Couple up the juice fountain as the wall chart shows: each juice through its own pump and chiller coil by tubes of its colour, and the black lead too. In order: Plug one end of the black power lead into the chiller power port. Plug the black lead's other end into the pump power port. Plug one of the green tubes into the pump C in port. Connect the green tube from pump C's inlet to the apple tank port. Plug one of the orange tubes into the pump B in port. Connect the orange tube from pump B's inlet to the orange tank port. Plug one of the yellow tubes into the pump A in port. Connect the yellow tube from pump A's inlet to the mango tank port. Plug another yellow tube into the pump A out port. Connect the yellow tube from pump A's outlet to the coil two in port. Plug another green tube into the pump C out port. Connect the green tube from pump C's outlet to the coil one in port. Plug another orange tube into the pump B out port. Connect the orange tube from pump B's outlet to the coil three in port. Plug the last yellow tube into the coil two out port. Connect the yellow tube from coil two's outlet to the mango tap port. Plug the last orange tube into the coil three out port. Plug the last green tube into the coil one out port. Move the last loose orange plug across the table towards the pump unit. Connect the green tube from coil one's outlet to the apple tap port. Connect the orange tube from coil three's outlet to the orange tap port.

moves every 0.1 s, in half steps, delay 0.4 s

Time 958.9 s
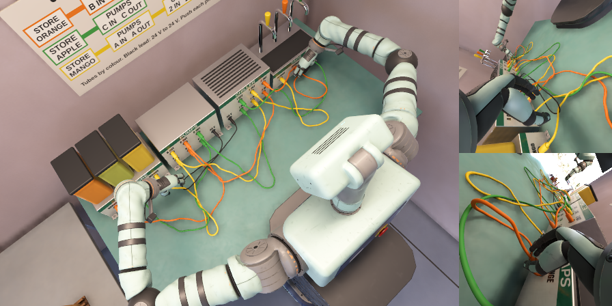C567 R547766447491599509423499437017t513524604i518554605m504554605e614710407 L428742321493599510423501437039t512487604i518435605m504435605e428703234

Rt500499500i500495500m500501499
Ri500495500
R500498503i500495500
R496496507t500510497i499495498m500497499
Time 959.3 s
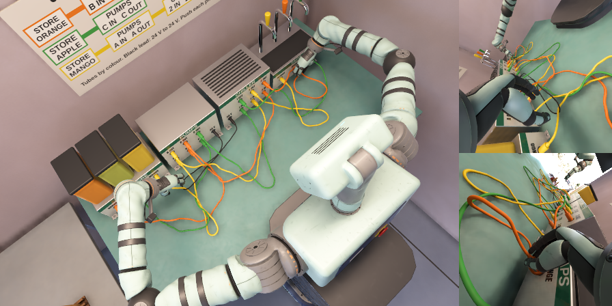C567 R546766448491599509423499437009t513528605i518549605m504550606e613710407 L428742321493599510423501437039t512487604i518435605m504435605e428703234

R494496510t502523491i499487493m500492497
R490496512t503533483i498479488m500489495
R488496514t503537478i498475485m501487494
R487498515t502538475i497473484m501485493
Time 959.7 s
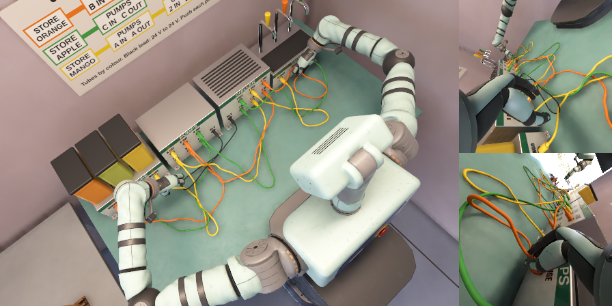C567 R546766448491599509423499437009t514527605i518546606m504551605e613710407 L428742321493599510423501437039t512487604i518435605m504435605e428703234

Ri497473483
Ri497472483
Rt501538475
hold
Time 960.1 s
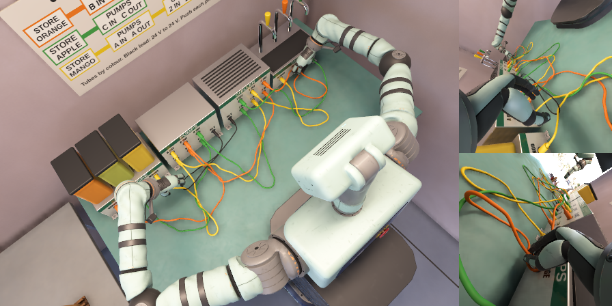C567 R546766449491599508423499437004t519532604i518547605m504550605e610711408 L429742320493599510423501437039t512487604i518435605m504435605e428703234

Rt501537476
R495496506t499528485i497480489m500490495
R499496502t495508496i498496497m499499499
R499498502500502500500t493492500i499507499m499505500
Rt493489501i499509500m499506500
Rt492489501i499509500
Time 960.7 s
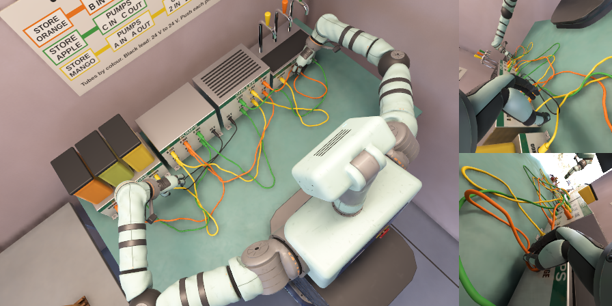C567 R545766449491599509423499436003t520533604i519547606m505550605e609711408 L429742320493599510423501437039t512487604i518435605m504435605e428703234

R498496499t494492501
R505496491t499498500i500501500
R513496485t501501500m500501501
R514496483m500500501
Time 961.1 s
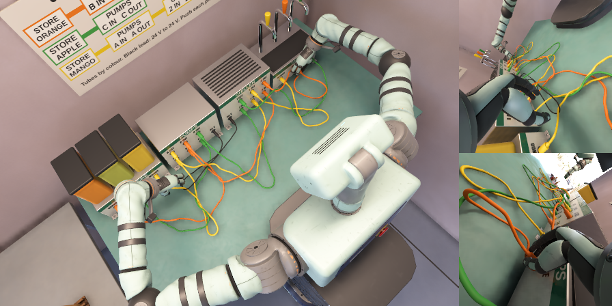C567 R545766450491599509423499437018t514525604i518555605m504555605e610711408 L428742321493599510423501437039t512487604i518435605m504435605e428703234

R513496485i500499500m500499500
R508498491
hold
hold
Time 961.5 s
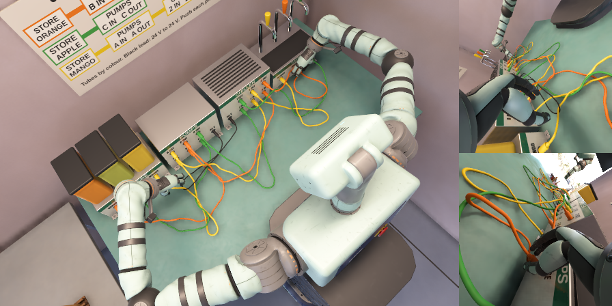C567 R547766448491599509422499437023t512521604i518557605m504557605e612711407 L428742321493599510423501437039t512487604i518435605m504435605e428703234

R497498500t500503500i500498500m500497500
R495498503t500505500i500496500m500495500
R495498503m500495500
Rt500504500i500496500m500495500
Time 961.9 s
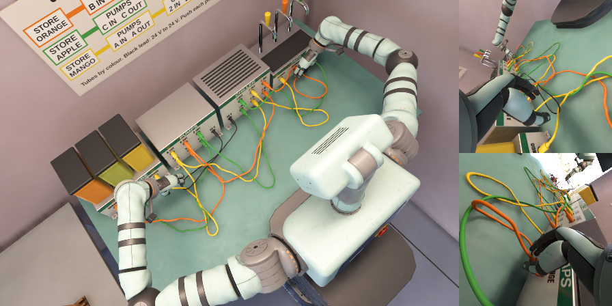C567 R548766447491599509422499437022t512522604i518556605m504556605e615710406 L428742321493599510423501437039t512487604i518435605m504435605e428703234

Rt500504500i500496500m500495500
Rt500504500i500496500m500495500
Ri500496500m500500499
R503498500t500499500i500496500
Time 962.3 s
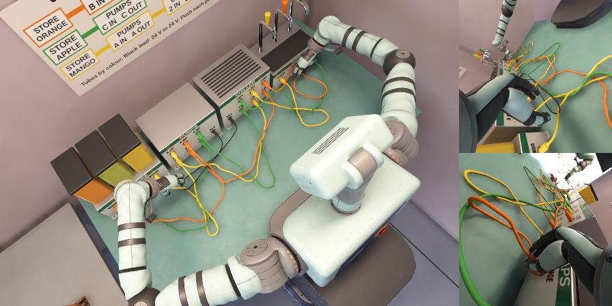C567 R547766447491599509423499437013t513526604i518553605m504551605e613710407 L428742321493599510423501437039t512487604i518435605m504435605e428703234

R500498503i500496500
R496496507i500495500m500499500
R494496510t501509497i500495498m500497499
R490498512t502526489i499485492m500492496
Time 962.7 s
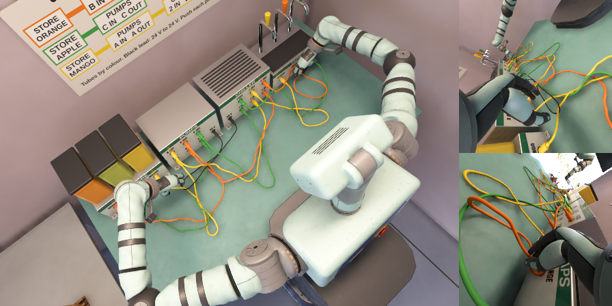C567 R547766447491599509423499437008t513528605i518548605m504550606e613710407 L428742321493599510423501437039t512487604i518435605m504435605e428703234

R488496514t504539477i498476485m500486493
R488496514t503541473i496473483m501485492
R490496512t500539475i494474485
Rt500537475i496473484
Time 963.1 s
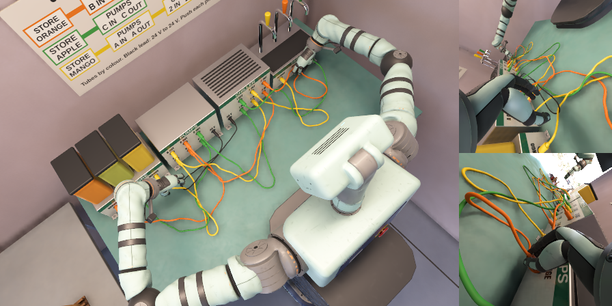C567 R546766449492599508423499437008t516528604i519547606m504551605e611711407 L428742321493599510423501437039t512487604i518435605m504435605e428703234

hold
Ri496472483
hold
R493494505
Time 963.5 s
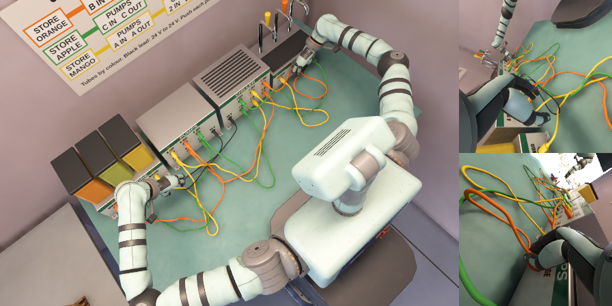C567 R545767450492599508423499436003t520533603i519547605m507551605e609712408 L429742320493599510423501437039t512487604i518435605m504435605e428703234

R496494502
R500494497
R502492494
R506492490
R509492486
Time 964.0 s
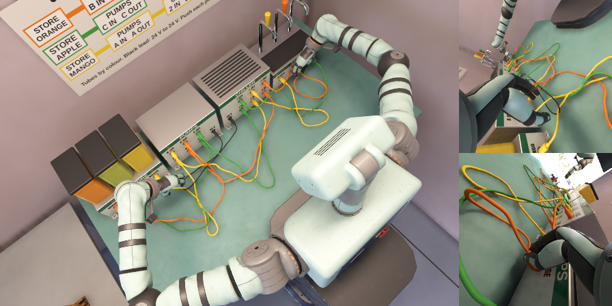C567 R545767450492599508423499436003t520534603i519547605m507551605e609712408 L428742320493599510423501437039t512487604i518435605m504435605e428703234

R514492480
R518492473
R522488468
R525486464t505536476
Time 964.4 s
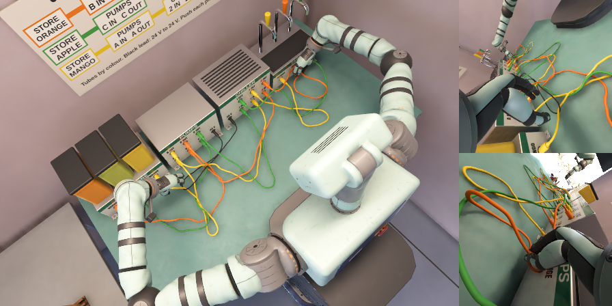C567 R546767449492599509423499437002t518534603i518546605m507550605e611711407 L428742321493599510423501437039t512487604i518435605m504435605e428703234

R523484464t509534477i499481488m497490495
R521484466
R516486475t514531479m499489495
Rt517531479i499488492m501488494
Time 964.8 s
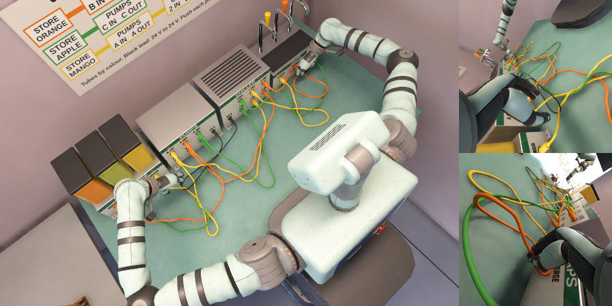C567 R549768446492599509422499437000t508537602i517537601m507544603e616710406 L428742322493599509423501437039t512487604i518435605m504435605e428702233

R513484482
hold
Rt520529481i499490493m498495497
R507482482t520528483i499491494
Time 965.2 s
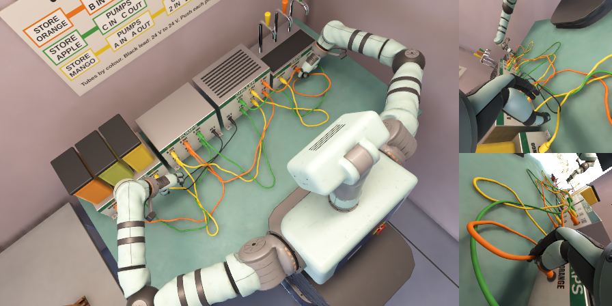C567 R551768443492599508422499438000t499541599i516530598m506544603e620709404 L428742322493599509423501437039t512487604i518435605m504435605e429702233

R505482488t517519491i500499499m498500500
R501482493t514498502i501516506m498510503
R498482496t515480506i501524507m498517504
R496482499t512477506i501529507
R500486500t514478504m499513502
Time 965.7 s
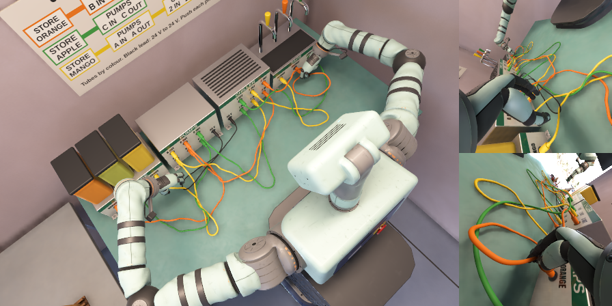C567 R551768443493599508422499438000t497543598i516528598m506538601e621709404 L428742322493599509423501437039t512487604i518435605m504435605e429702233

Rt517484502i500508501m500505501
Rt507496500i500501500m500502500
Rt501502500
Rt497504500
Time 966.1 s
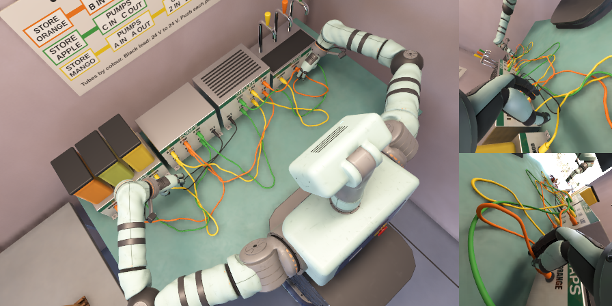C567 R550767443492599508422499437001t501535601i517546604m504550604e618710405 L428742321493599510423501437039t512487604i518435605m504435605e429702233

hold
hold
hold
R497496503
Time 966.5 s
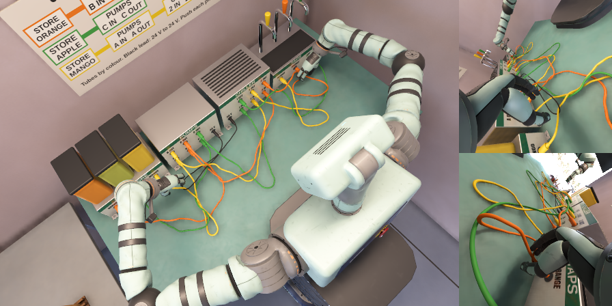C567 R550766443491599509422499437027t515518604i517558605m503557605e619710405 L428742321493599510423501437039t512487604i518435605m504435605e428703234

R492496509
R488496514498500499500
R487498515
R487496515
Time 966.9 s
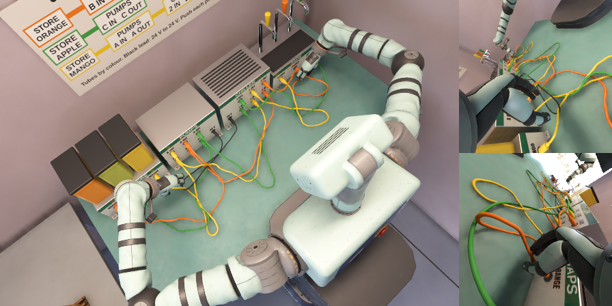C567 R550766443491599509422499437024t513521604i517558605m503557605e619709405 L428742321493599510423501437039t512487604i518435605m504435605e428703234

R488494514498500499500m500501500
R490496512
R491496511
R495494506
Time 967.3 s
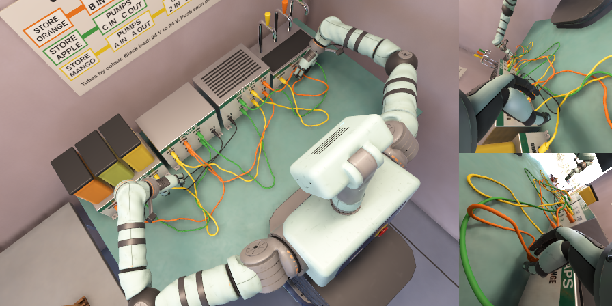C567 R548766446492599508423499437024t513521604i517557605m503557605e614711406 L428742321493599510423501437039t512487604i518435605m504435605e428703234

hold
hold
Rt500502500i500498500m500498500
Rt500504500i500495500m500495500
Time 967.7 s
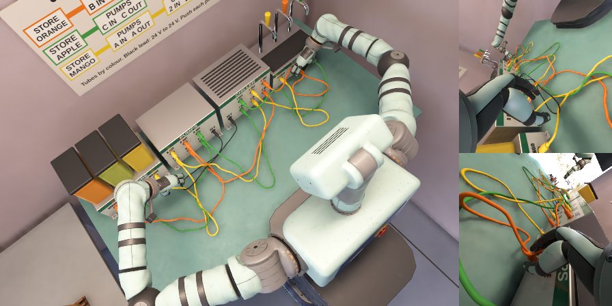C567 R545766450493600507423499437024t513521604i517557605m504558605e609712408 L428742321493599510423501437039t512487604i518435605m504435605e428703234

hold
Rt500504500i500495500m500495500
Rt500503500i500495500m499495500
Rt500503500i500495500m499495500
Rt500499500i500499500m500495500
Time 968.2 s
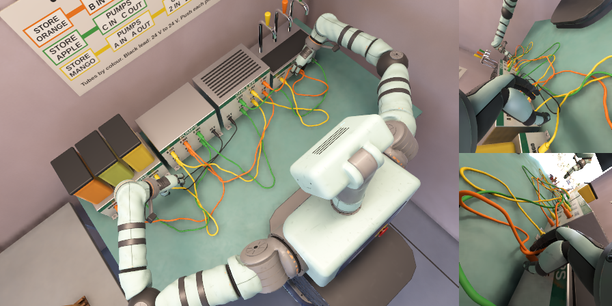C567 R545766450493599507423499436021t513523604i517556605m504556605e609712408 L428742321493599510423501437039t512487604i518435605m504435605e428703234

Rt500507498i500494498m500497499
Rt502524491i499483493m500491496
Rt505537480i499474487m500486493
Rt506540476i499472484m501485492
